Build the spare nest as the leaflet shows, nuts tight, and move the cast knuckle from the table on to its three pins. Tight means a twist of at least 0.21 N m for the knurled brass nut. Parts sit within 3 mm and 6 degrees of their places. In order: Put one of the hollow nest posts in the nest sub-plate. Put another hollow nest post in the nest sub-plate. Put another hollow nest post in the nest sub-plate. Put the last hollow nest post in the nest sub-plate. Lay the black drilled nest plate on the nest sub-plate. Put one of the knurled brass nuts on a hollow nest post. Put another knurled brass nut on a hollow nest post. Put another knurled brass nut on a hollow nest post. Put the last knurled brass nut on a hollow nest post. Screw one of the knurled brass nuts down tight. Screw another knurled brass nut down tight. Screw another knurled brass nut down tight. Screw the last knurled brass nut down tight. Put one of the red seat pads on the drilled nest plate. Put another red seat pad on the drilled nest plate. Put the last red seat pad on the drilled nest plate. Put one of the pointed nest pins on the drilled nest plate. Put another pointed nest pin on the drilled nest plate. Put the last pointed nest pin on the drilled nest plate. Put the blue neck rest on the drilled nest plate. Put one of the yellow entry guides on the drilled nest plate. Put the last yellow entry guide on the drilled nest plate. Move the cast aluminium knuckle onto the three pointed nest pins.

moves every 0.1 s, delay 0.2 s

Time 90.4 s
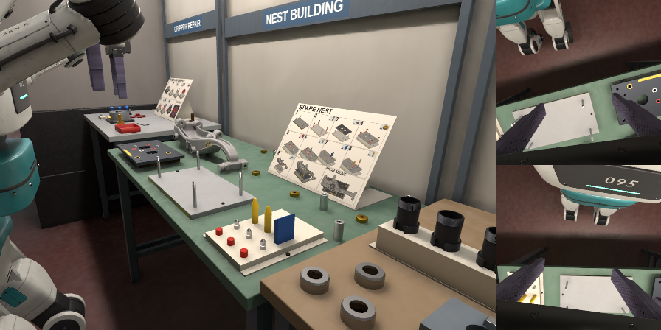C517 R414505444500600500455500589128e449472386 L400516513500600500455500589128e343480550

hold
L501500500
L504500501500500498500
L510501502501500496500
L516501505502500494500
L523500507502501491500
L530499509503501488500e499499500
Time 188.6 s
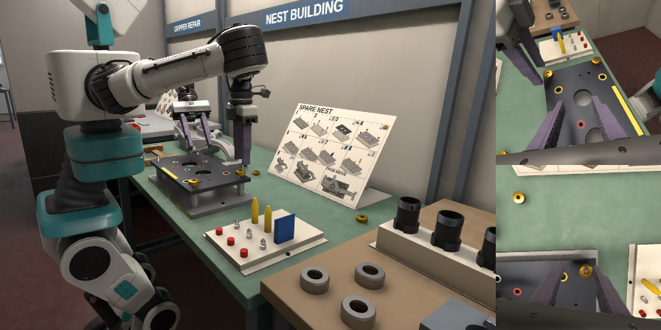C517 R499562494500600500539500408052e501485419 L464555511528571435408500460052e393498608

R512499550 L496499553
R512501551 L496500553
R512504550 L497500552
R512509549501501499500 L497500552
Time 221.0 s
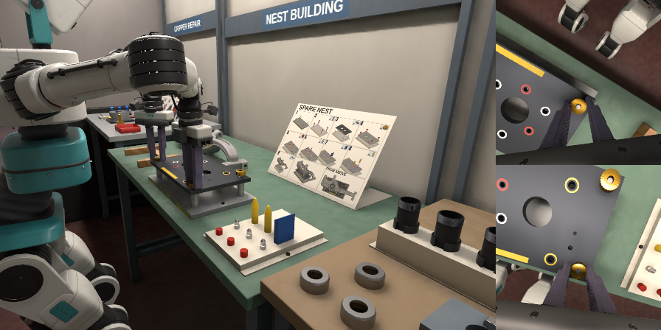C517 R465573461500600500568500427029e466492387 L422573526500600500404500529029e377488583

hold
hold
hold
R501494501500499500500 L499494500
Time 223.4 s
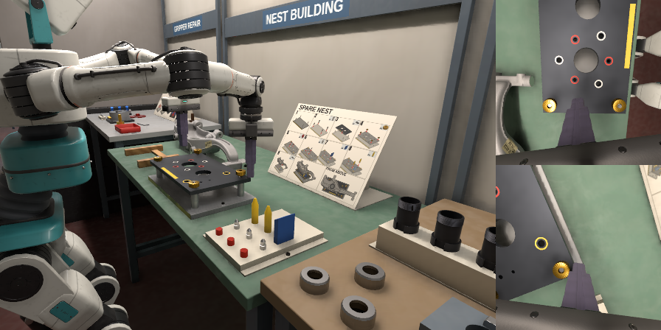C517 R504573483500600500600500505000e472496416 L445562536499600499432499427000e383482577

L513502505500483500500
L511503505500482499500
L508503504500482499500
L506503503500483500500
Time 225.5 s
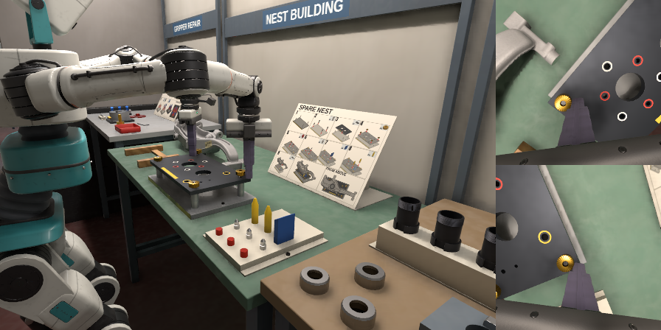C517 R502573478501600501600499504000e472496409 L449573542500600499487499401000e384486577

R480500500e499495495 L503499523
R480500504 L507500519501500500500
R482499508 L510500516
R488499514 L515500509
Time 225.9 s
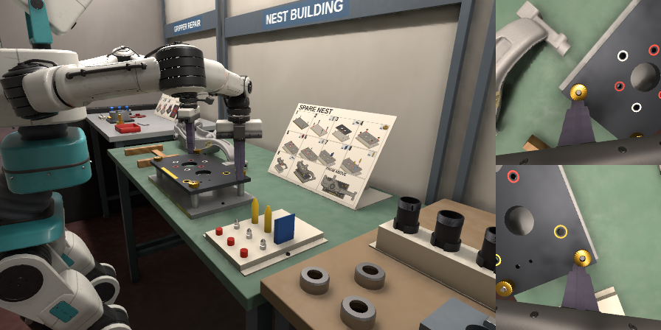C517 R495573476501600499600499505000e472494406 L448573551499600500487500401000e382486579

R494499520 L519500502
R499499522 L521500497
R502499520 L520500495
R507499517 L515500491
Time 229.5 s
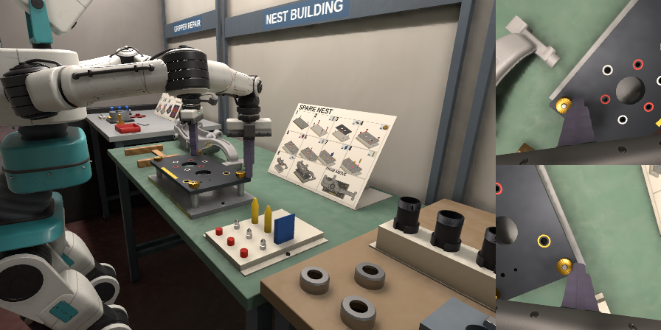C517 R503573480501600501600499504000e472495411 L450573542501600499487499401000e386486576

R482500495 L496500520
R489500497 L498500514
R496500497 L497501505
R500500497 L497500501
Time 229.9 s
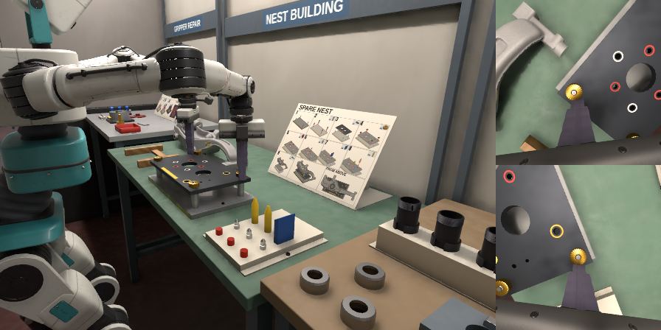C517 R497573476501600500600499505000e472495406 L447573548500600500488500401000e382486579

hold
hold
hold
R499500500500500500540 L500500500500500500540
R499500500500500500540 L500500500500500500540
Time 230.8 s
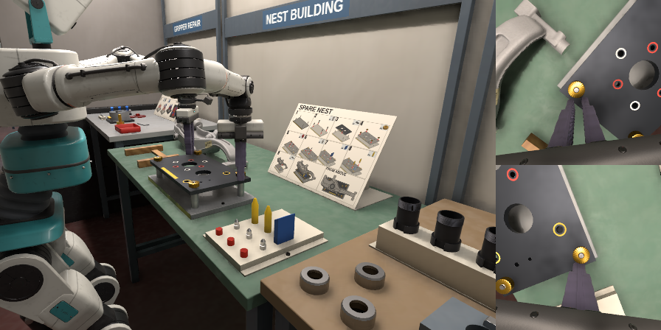C517 R497573475500600500600500505016e472495405 L446573548500600500488500401036e381486580

hold
hold
R500500504 L504500499
R499500511 L511500498
R499500516 L516500498
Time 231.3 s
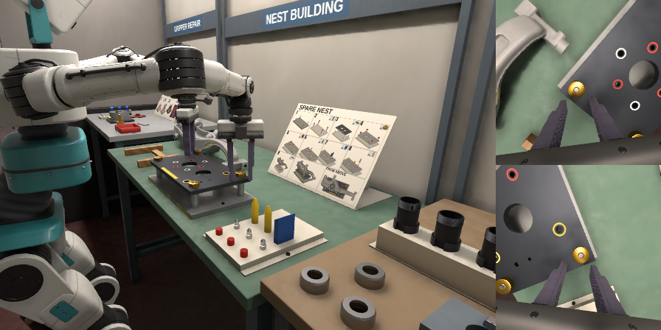C517 R497573475500600500600500505043e472495406 L447573548500600500488500401043e382486579

R500500517 L517500498
R499500513 L513500498
R499500506
L501500500
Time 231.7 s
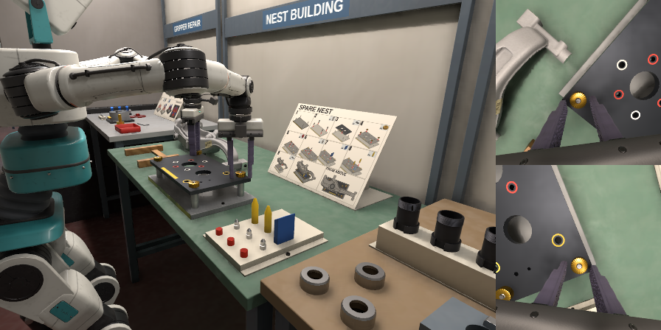C517 R497573482500600500600500505043e472495412 L453573548500600500487500401043e387488576

hold
R500500500500500500460 L500500500500500500460
R500500500500500500460 L500500500500500500460
R500500500500500500460 L500500500500500500460
hold
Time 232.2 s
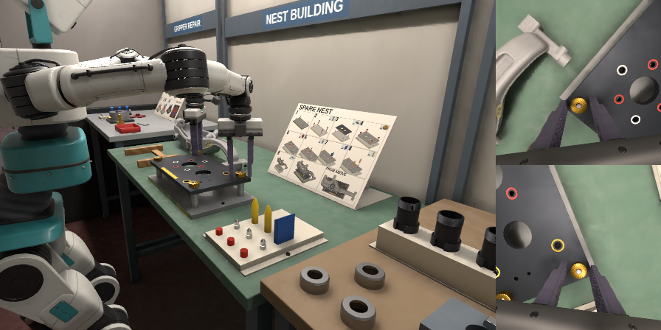C517 R497573482500600500600500505043e472495412 L454573547500600500488500401043e387488576

L500500501500500500471
R500500500500500500471
hold
hold
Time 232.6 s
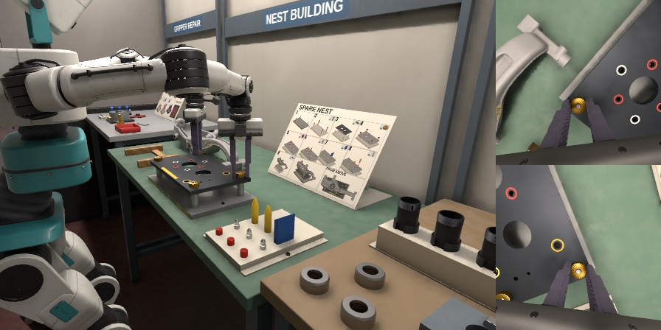C517 R497573482500600500600500505028e472495412 L454573547500600500487500401029e387488576

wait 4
R500500500500523500500e499496501 L500500501501523500500e500499500
R500500500500546500500 L500500501501546500500
R500500500500554500500 L500500501500554500500
R500500500500554500500 L500500501500554500500
R500500500500555500500e499495501 L500500500500554500500
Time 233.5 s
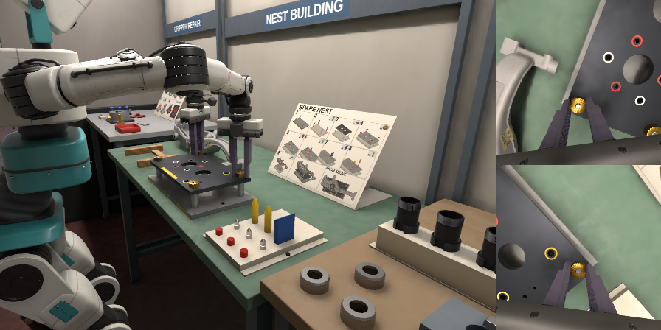C517 R497573482500600500588500452028e472494413 L454573547500600500438500421029e387489576

R500500500500551500500 L500500500500551500500e499502501
R500500500500532500500 L500500500500532500500
L499500500500511500500
L499500500500502500500
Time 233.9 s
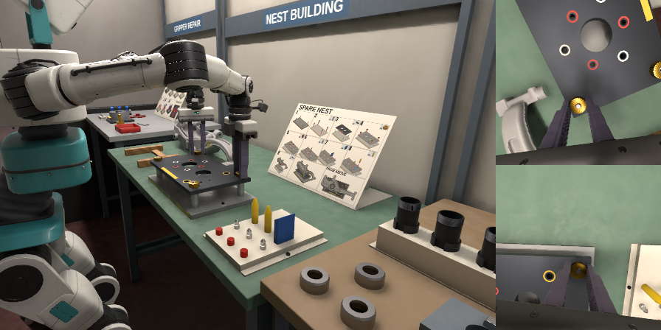C517 R497573483500600500538500408028e472492413 L454573547500600500402500478029e386491577

R500500500500500500500
hold
R500500500500502500500 L499500500500501500500
R500500500500511500500 L499500500500510500500
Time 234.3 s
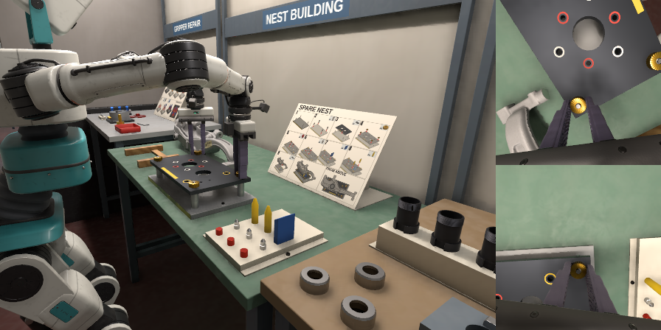C517 R497573483500600500537500407028e472492413 L454573547500600500402500480029e386491577

R500500500500518500500 L499500500500518500500
R500500500500514500500 L499500500500514500500
hold
hold
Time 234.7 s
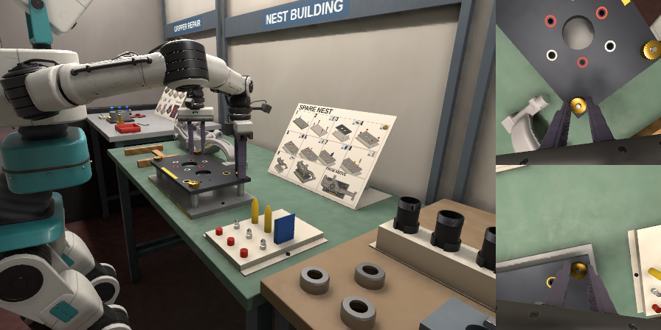C517 R497573483500600500518500402028e472492413 L454573547500600500400500499029e386491577

R501499500500510500500 L499500500500510500500
R500499500500519500500 L499500500500519500500
R500499500500515500500 L499500500500514500500
L499500500500505500500
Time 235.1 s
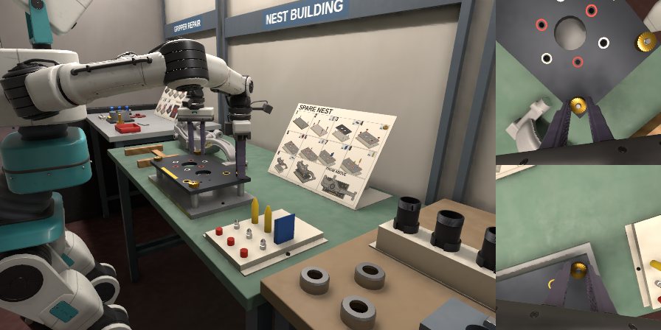C517 R497573483500600500504500400028e472492413 L454573547500600500401500513029e386492577

hold
hold
R501499499500523500500 L499500500500523500500
R501499499500545500500 L499500500500546500500
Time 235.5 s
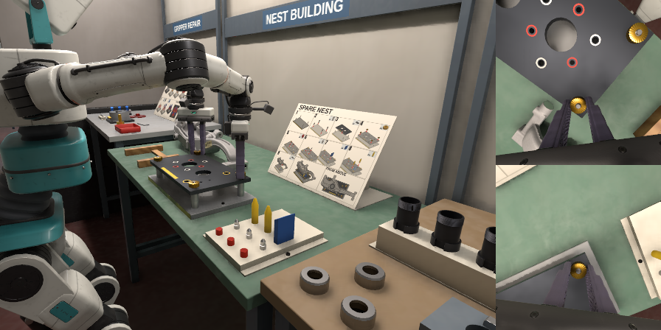C517 R497573483500600500499500400028e472492413 L454573547500600500402500518029e386492577

R500499499500554500500e499494500 L499500500500553500500
R500499499500551499500 L499499500500550500500
R500499499500532499500 L498499500500532500500
R500499499500513500500
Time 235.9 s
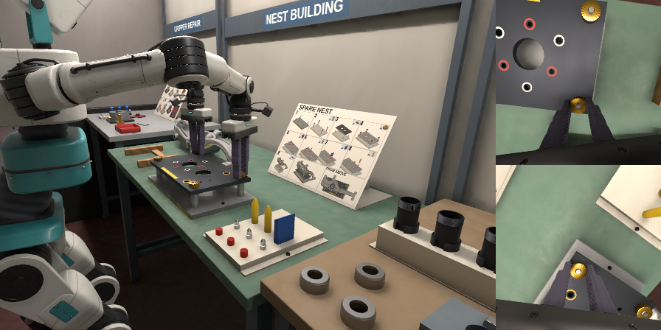C517 R497573483500600500435500424028e472490413 L454573547500600500437500578029e386494578

L498499500500502500500
hold
hold
hold
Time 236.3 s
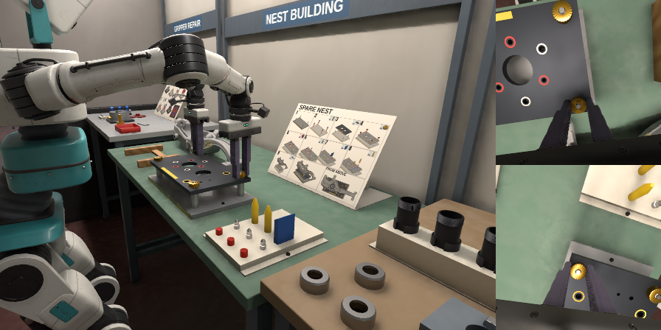C517 R497573483500600500427500432028e471490413 L454573547501600500446500584029e386494578

R499499500
hold
hold
R499499500500511500500 L498499500500510500500
R499499500500520500500 L498499500500519501500
R499499500500516500500 L498499500500515501500
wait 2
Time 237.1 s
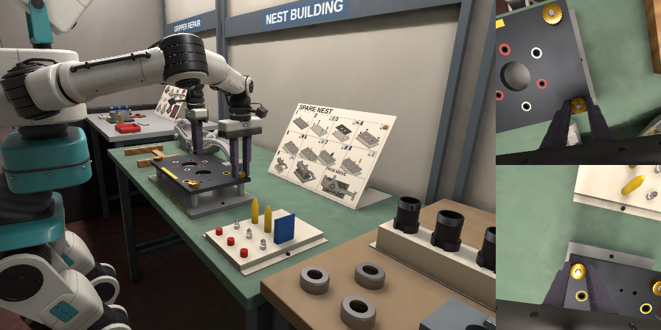C517 R497573483500600501415500447029e471489413 L454573547500600500461500592029e386495578

L500500500500500500500
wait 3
R499499500499500500515 L499500500500500500515
hold
hold
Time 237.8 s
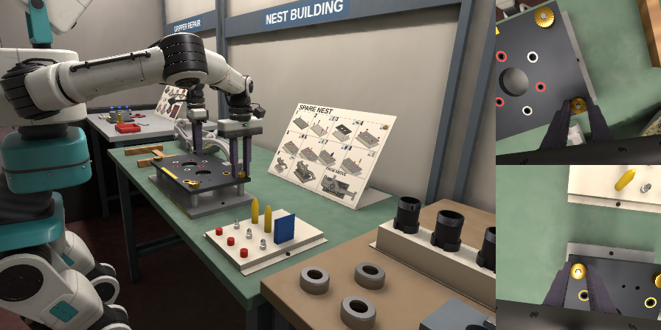C517 R497573483500600500415500447029e471489414 L454573547500600500462500593029e386495578

hold
R500499500 L500499500
R501489500500499500500 L500487500500499500500
R501476500500498500500 L500472501500498500500
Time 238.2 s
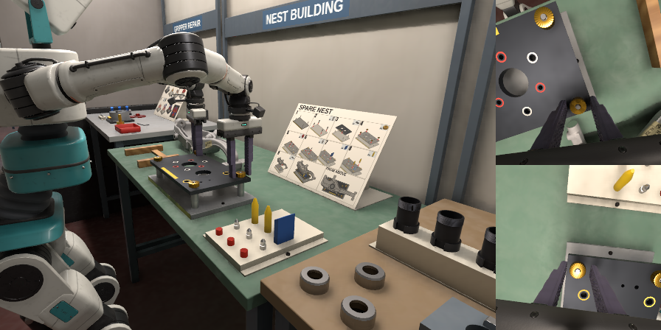C517 R497573483500600500415500447044e471489414 L454573547500600500462500593044e386495578

R500476499500492500500 L500462501500492500500
R499485496500486501500 L500459501500485500500
R498491492500483501500 L500465506500482500500
R497495486500482500493 L500474513500482501500
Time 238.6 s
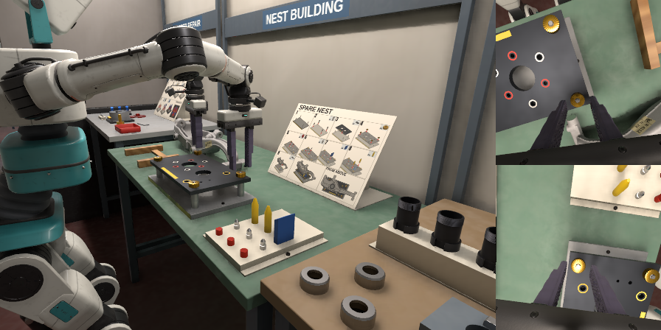C517 R497565482500600500420500440044e471486412 L454561548500600500454500589044e385488578

R496497479500482500500 L501482524500481501500
R495498473500482500500 L501486532500481500500
R494498466500482500500 L501490542500482500500
R492498460500482500500 L501493549500483500500
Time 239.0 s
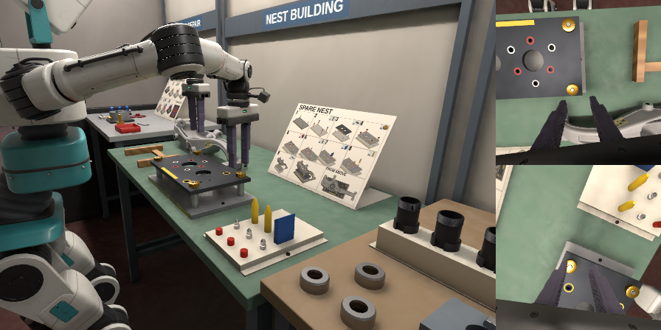C517 R495563475500600500439500421037e470486403 L454550555500600500431500572044e382485579

R491499455500482500500 L501496546500486500500
R490500452500483501500 L502499536501490500500
R490500455499483501500 L501500521501495500500
R491502460499483500500
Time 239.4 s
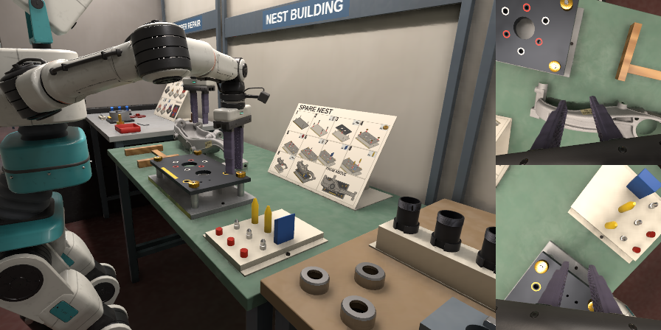C517 R492562457500600501463501407037e464489384 L455547575500600499416500554044e380486580

R493504465499482500500
R494505467499482501500 L500500500
R494507471499482501500
R495509474500482500500
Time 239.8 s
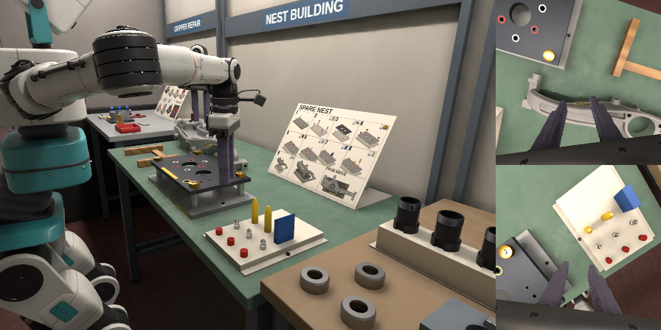C517 R488563440500600500489500401037e457494370 L455547578500600500415500552044e380486581

R495511477500482500500
R496512480499482500500
R497514483499482500500
R497516486500482500500
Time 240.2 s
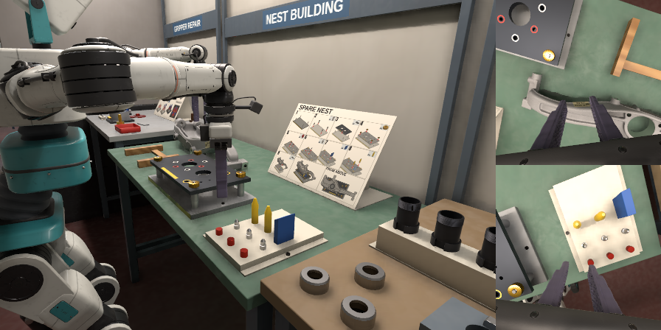C517 R486567429500600500516500401037e451498362 L455547578500600500415500552044e380486581

R497518489500483501500
R499519493500483500500
R499517496500485500500
R500514498500488500500
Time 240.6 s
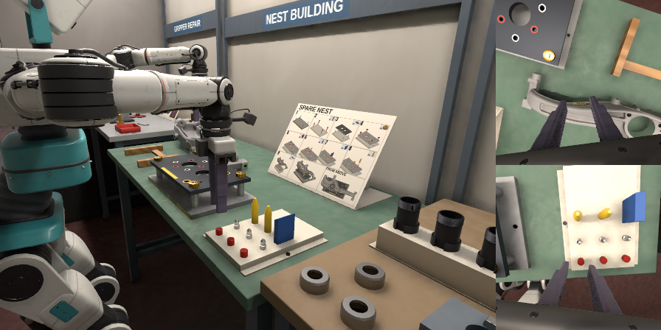C517 R485574423500600500542500409037e447501358 L455547578500600500415500552044e380486581

R500509499500493500500
hold
hold
R500508500e500498501
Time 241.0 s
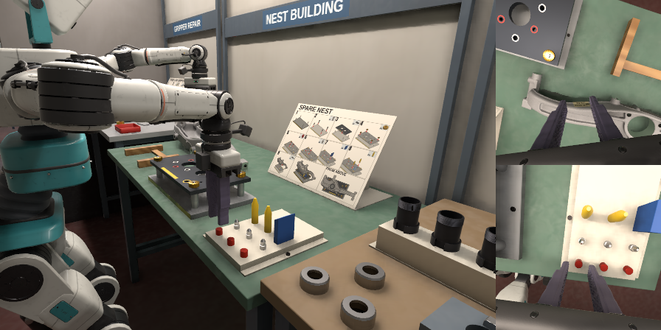C517 R485580422500600500555500417037e447502358 L455547578500600500415500552044e380486581

R500516500e502498502 Le500496499
R501518500
R501517500
R500510500
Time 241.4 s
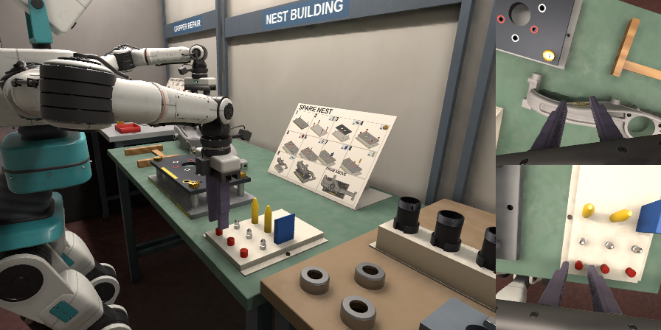C517 R485584422500600500555500417037e448502359 L455547578500600500415500552044e380485580

hold
hold
hold
R500500500500500500463
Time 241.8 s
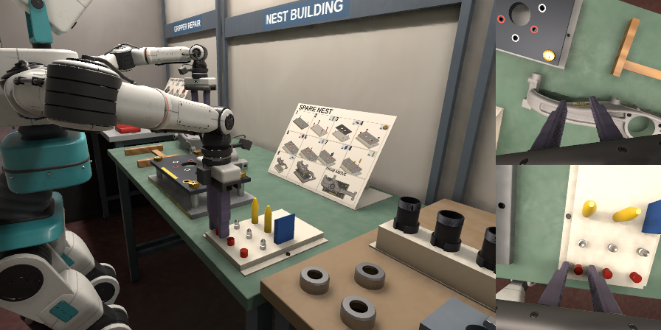C517 R485588422500600500555500417037e449502359 L455547578500600500415500552044e380485580

hold
hold
hold
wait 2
R500497500
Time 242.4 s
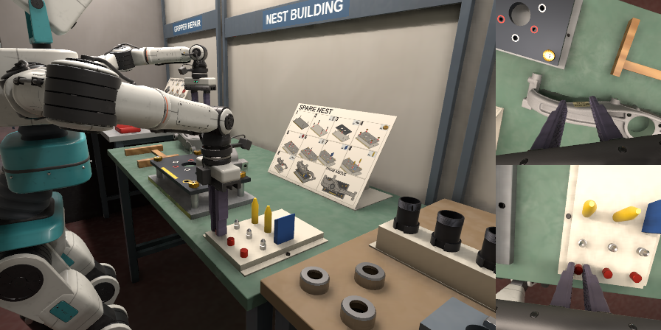C517 R485588422500600500555500417015e449502359 L455547578500600500415500552044e380485580

R500484500
R500468501
R499456504
R497453510
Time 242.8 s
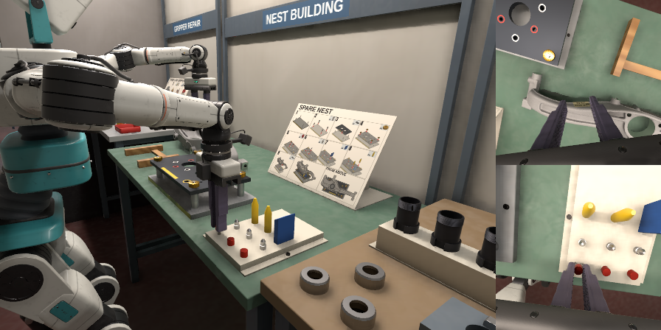C517 R485578423500600500555500416015e447501358 L455547578500600500415500552044e380485580

R492462525
R487474541e522479525
R484484549
R484490551
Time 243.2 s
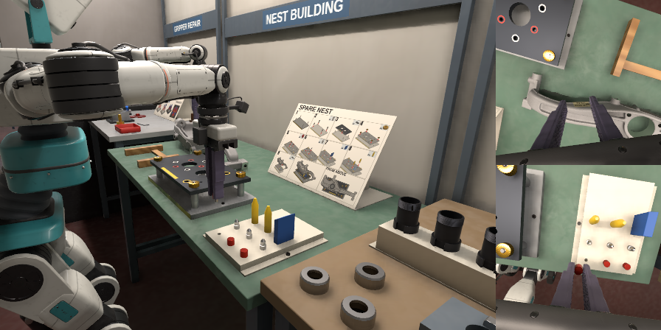C517 R482564433500600500555500417015e452496364 L455547578500600500415500552044e380485580

R483494552 L500499500
R483496553501500500500
R483498553e519485546
R483499553e516486549
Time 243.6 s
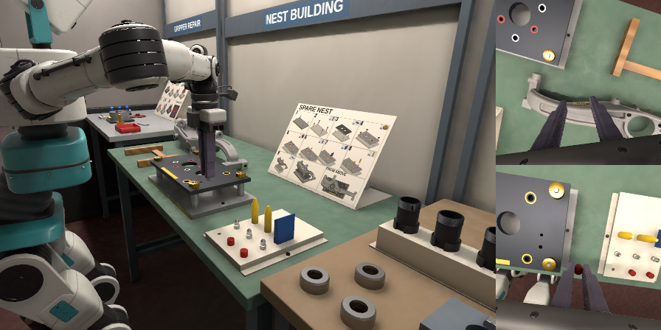C517 R473561458500600499555499417015e463488382 L455547578500600500415500552044e380485580

R484499552e512487550
R484500552e509492551
R484500552e506495552
R483500553
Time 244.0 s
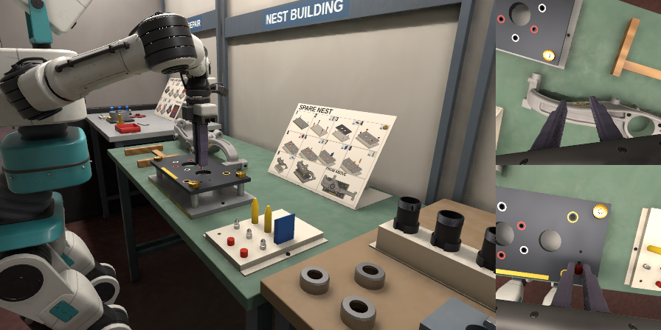C517 R467560478500600499555499416015e469483405 L455547578500600500415500552044e380485580

R483500553
R483500552
R484501552
R484501552
